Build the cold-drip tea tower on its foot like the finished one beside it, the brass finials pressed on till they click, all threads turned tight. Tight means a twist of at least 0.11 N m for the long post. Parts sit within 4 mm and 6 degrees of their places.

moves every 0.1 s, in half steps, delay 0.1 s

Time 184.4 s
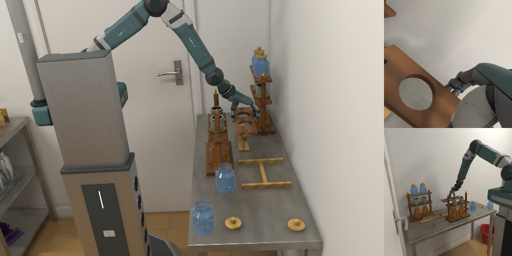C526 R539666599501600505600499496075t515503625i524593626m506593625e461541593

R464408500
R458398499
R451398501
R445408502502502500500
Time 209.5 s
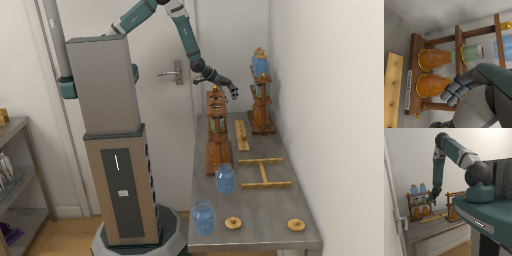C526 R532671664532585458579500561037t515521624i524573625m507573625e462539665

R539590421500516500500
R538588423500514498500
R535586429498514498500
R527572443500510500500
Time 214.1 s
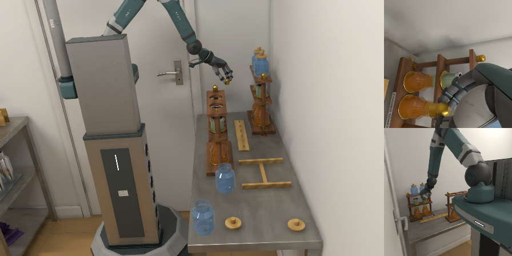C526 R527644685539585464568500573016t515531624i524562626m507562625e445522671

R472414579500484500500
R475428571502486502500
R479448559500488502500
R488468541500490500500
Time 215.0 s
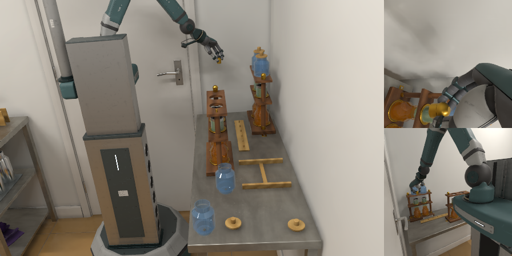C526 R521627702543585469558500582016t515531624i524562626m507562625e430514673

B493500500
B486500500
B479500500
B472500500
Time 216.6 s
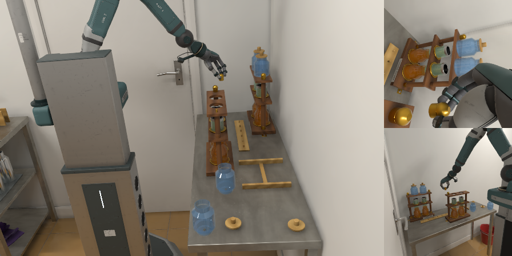C526 R519627625543585469558500582016t515531624i524562626m507562625e427514592

B429500500
B432500500
B434500501
B437500501
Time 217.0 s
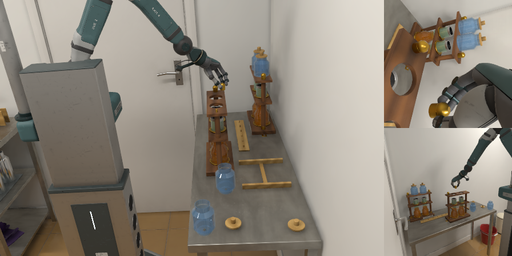C526 R518627595543585469558500582016t515531624i524562626m507562625e426514562

B441500500
B446500500
B451500500
B456500500
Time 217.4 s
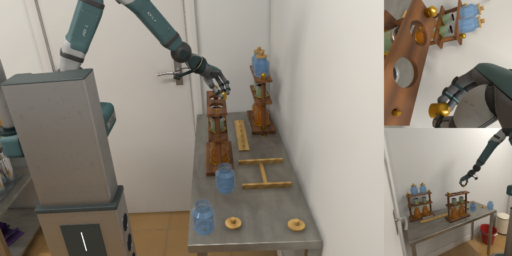C526 R517627572543585470558500582016t515531624i524562626m507562625e426514544

B463500500
B469500500
B476500500
Rt502512497i498491497 B484500500
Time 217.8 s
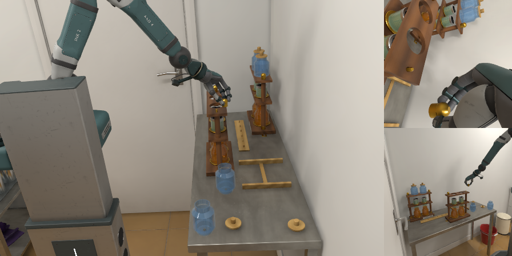C526 R516627554543585470558500582016t515531624i524562626m507562625e425514524

B492500500
hold
hold
hold
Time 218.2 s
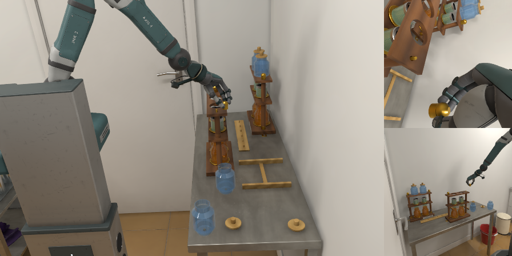C526 R516627551543585469558500582017t515530624i524562625m507561625e425514522

hold
R490504527500494500500
R479508555500488500500
R472514575500484500500
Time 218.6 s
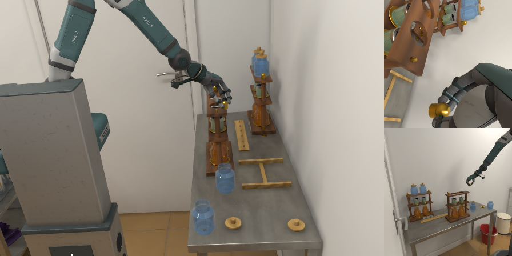C526 R515628555544585471555500583017t515530624i523562625m506561625e425514524

R471518581500482500500
R475520567500486500500
R482522548500490500500
R490514527
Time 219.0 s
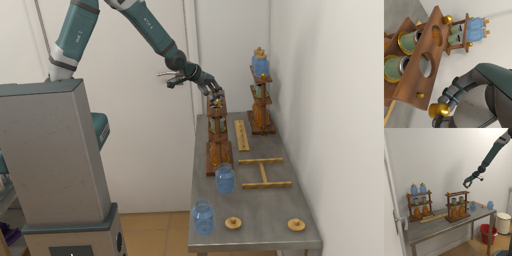C526 R510631569547585476546500589017t515530624i523562625m506561625e426516529

hold
R497500504502500500500
hold
hold
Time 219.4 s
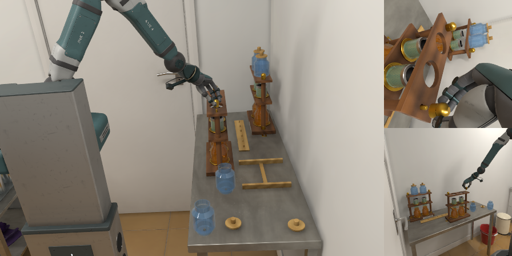C526 R509633572547585477544500590017t515530624i523562625m506561625e427517531

R500506502502502500500
R499512504506504503500
R499518504
R500518502
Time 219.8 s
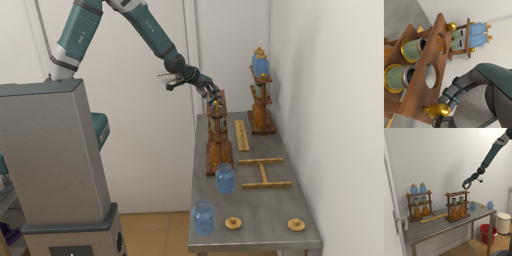C526 R509635573546586478546498589017t515530624i523562625m506561625e429518532

R500518500
R500516498
hold
R500502500500500500500
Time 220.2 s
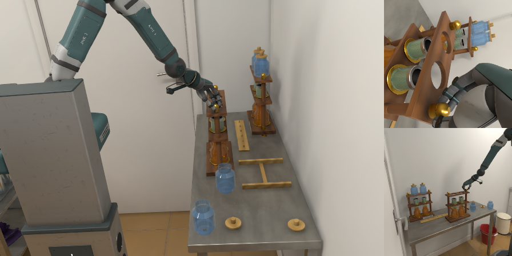C526 R509638573546586478546498589017t515530624i523562625m506561625e431519533

hold
hold
Rt501507499i499496499m500498499
R500500500t501500500i500500501m500499500
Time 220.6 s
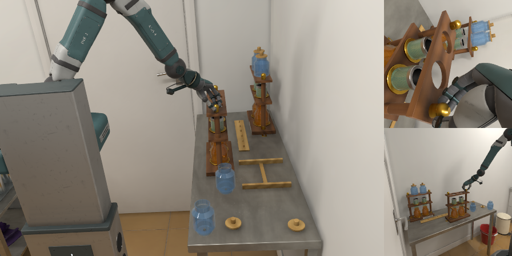C526 R509638573546586478546498589017t515530624i523562625m506561625e431519533

R500498500t500498500i500502500m500502500
R500494500502502500500t500496500i500504500m500504500
R502482498507510507500t500493499i500508499m500510500
R504468499514522516500i500508499
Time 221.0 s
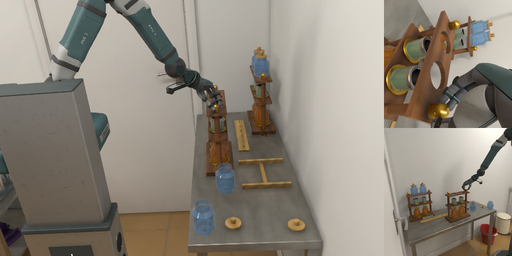C526 R509638573545587478547497588024t515526625i523565626m507564625e430519532

R507466497528542529500t500497500i500505500m500505500
R507476495540562541500
R509486493542570545500
R509496493536566540500
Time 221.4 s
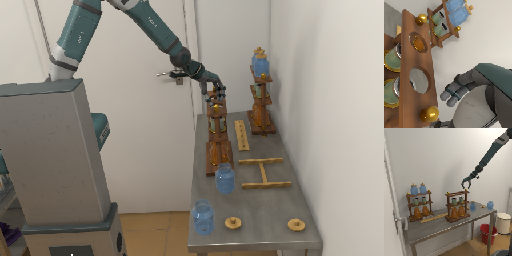C526 R509632572511599492580496559035t515522624i523572625m507571625e428517529

R505500497521540523500
R500500498507514507500
hold
hold
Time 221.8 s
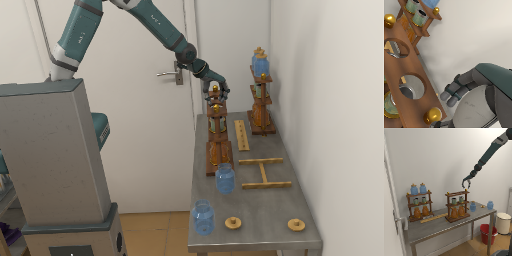C526 R509632572500600500590500543035t515522624i523572625m507571625e429517529

R502502498t500506500i500495500m500496500
hold
R502502498t500505500i500495500m500495500
Rt500505500i500495500m500495500
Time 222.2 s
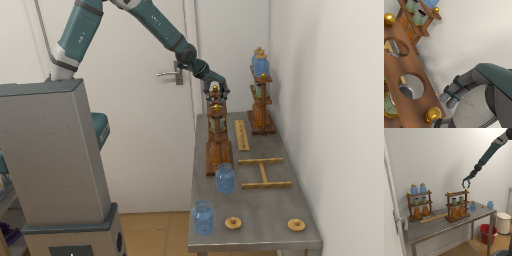C526 R509632572500600500590500544025t515527624i523567625m507567625e429517529

R500502500t500504500i500495500m500495500
Rt500504500i500495500m500495500
R500504500t500504500i500495500m500495500
R500504500t500504500i500495500m500495500
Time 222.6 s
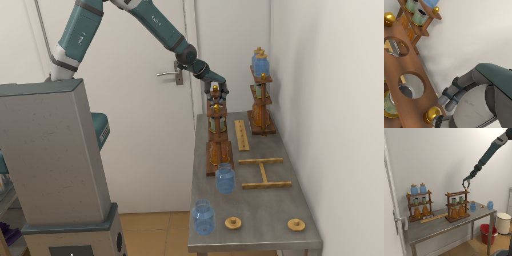C526 R509633572500600500590500544015t515531624i523562626m507561625e429517529

R500506500t500505500i500495500m500496500
R500508500t500505498i500497499m500498499
R500512500t502519493i498490496m499491496
R498514500t500507498i500496499m500497499
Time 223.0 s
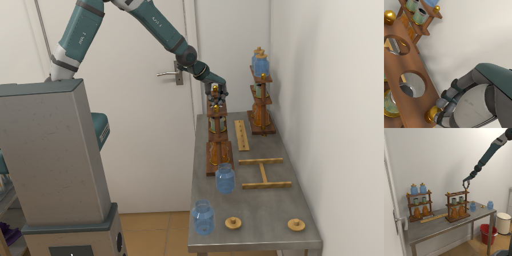C526 R509634572500600500590500544003t516538623i523556625m506557624e430518529

R496520499t500503500i500498500
R496528499t500501500
R498532500
R496538497
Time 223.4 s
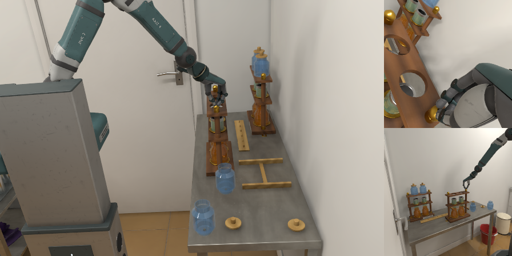C526 R510634572502600501590498543000t516541623i524555625m506553623e431518530

R496542497
R496544499
R496546499
hold
hold
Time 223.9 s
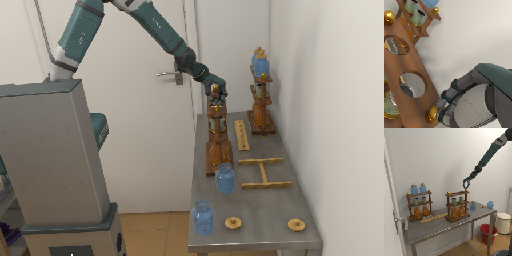C526 R510635572502600501590497543000t516541622i524555625m506553623e431518530

R496530497
R498516498
R500504498
R500494498
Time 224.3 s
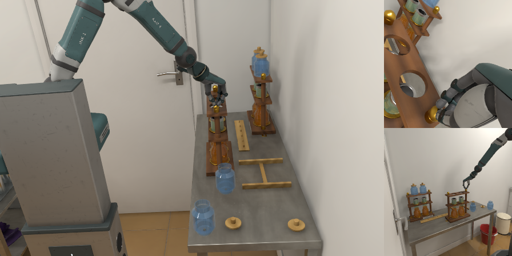C526 R509634572501600500590499544000t515541623i524555625m506553623e430518529

hold
R500496500t500502499
Rt500496502i501502501m500503502
hold
Rt500489502i500509501m500508501
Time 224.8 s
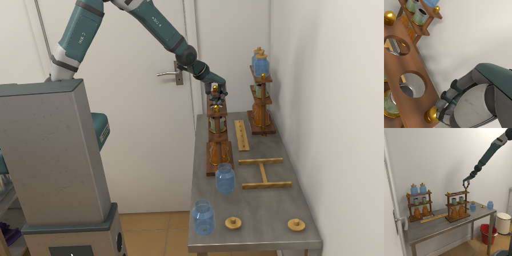C526 R509633572500600500590500544000t515540623i524555625m506555625e430518529

R500498500t500483500i500516500m500515500
R502496500t500486500
R502500500
R500506500m500503500
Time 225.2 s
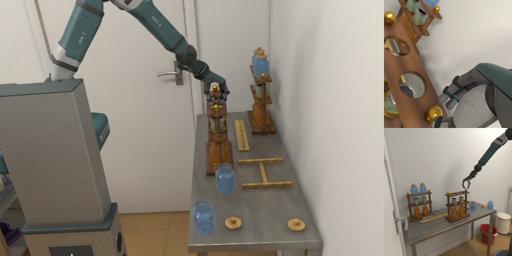C526 R510633572500600500590500544030t515524624i524570626m507570625e430518529

R500516500
R500522500
R500522500
R500518500
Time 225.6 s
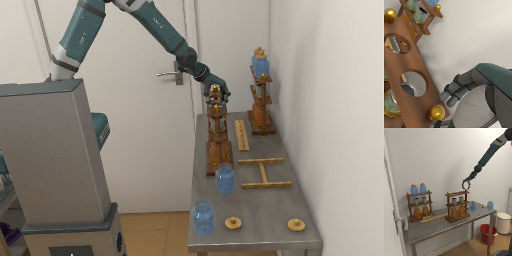C526 R510636572500600500590500544034t515523624i524571626m507571625e431519530

hold
hold
hold
Rt500506500i500494500m500495500
hold
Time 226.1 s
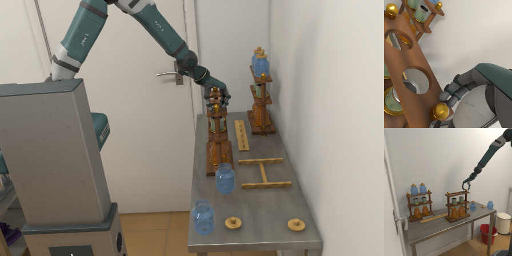C526 R510638572500600500590500544033t515523624i524571626m507571625e432520531

R500502500t500506500i500494500m500495500
Rt500505500i500494500m500495500
Rt500504500i500494500m500495500
Rt500499500i500499500m500495500
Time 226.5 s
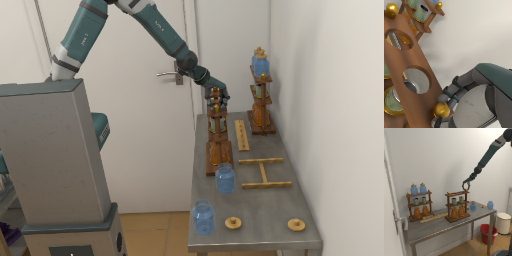C526 R510638572500600500590500544020t515529625i524564626m507564625e433520531

Rm500494499
Rt500505499i499496499m500499499
Rt501511498i499493499m500499499
Rt501512497
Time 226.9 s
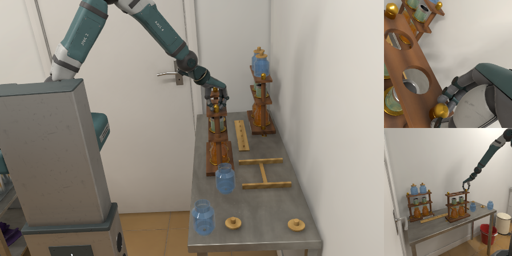C526 R510638572500600500590500544019t515527625i524563626m507561625e433520531

Rt501510498i499494498m500497499
Ri499493498
hold
hold
R500496500
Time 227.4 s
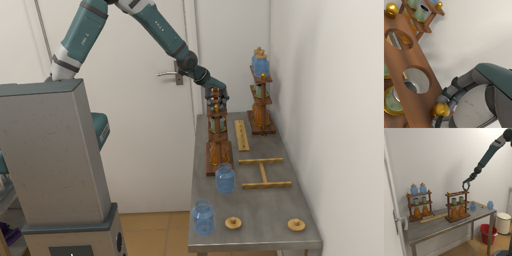C526 R510638572500600500590500544017t515530625i525562626m507561625e433520531

Rt501510497i498493498
R500494500
R500494500
hold
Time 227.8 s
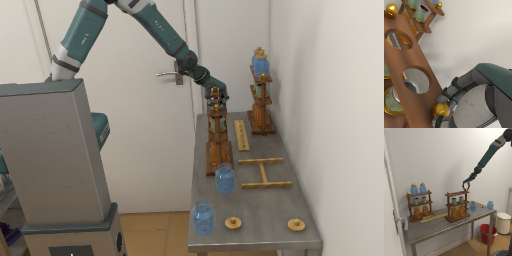C526 R510638572500600500590500544017t515530625i524563626m507561625e432520530

hold
Rt502511497i499492497
Rm499496498
hold
R498500500i498492498
R498502500m500497499
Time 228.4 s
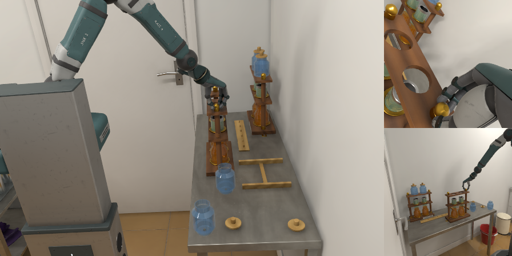C526 R510638572500600500590500544017t515530624i525562626m506561625e432519530

R500504500t501511497
R500504500
hold
hold
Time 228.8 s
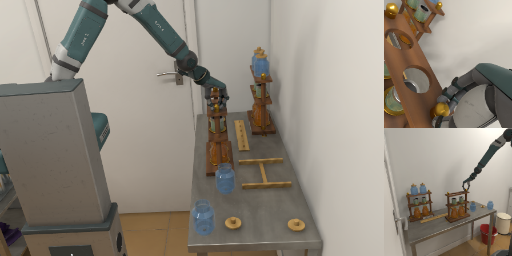C526 R510638572500600500590500544017t515530624i524563626m506561625e433520531

hold
Rt501506499i499496499m500498500
R500496500t501500500i500499500m500499500
Rt500498500i500502500m500502500
R500492498t500496500i500504500m500505500
R500476498t500492499i500510499m500510499
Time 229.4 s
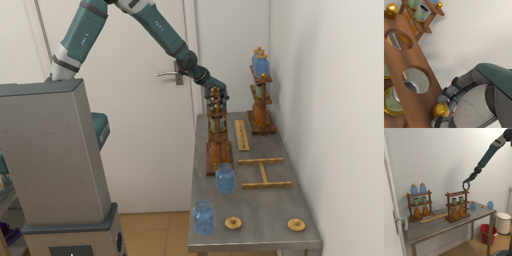C526 R509638572500600500590500544021t515528625i525564626m506562625e432519530

R503464492500502500500t500494500i499508499m500508500
R509480467500508500500t500497500i499504499
R516508438500514500500
R517540416500518500500i500499500
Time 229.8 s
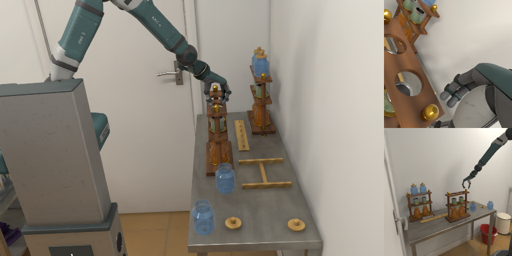C526 R510633569500600500591500541035t515522624i524572625m506571625e430517528

R511564405500520500500
R505578402500520500500
R503582403498520500500
R503582403498520500500
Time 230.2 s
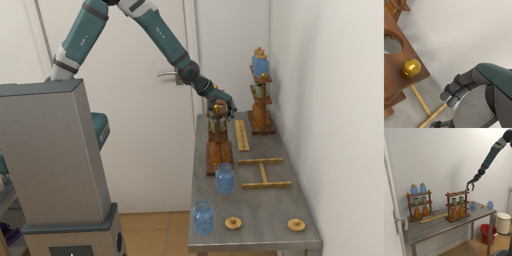C526 R513647548500600500597500526034t515522624i524571625m506571625e440523523

R503582403498520500500
R501582403500520500500
R501582403500522500500
R501580403500520500500
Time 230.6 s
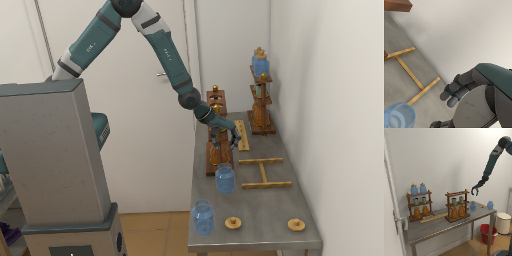C526 R513663530500600500599500513034t515522624i524571625m506571625e449530518

R501580403498520500500
R503582403498520500500
R503582403500522500500
R501580405500522500500
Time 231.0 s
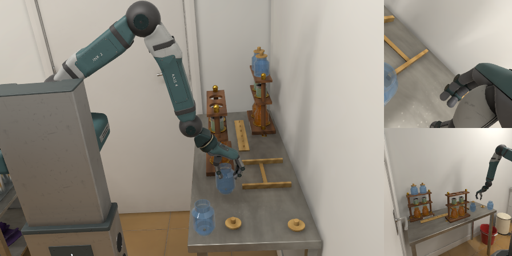C526 R514683508499600500600501495034t515522624i524571625m506571625e463548505

R500578411498518500500
R501566429498514498500
R499550451500510498500
R500528474500506500500
